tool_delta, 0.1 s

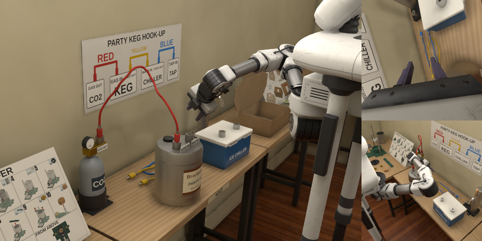R 76 547 1492, -25 75 61, 64 60 -48, 44. Base. Camera 828, 2 36 93, 100 -4 0

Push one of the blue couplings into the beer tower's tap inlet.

R511487530506510531500 B500500500
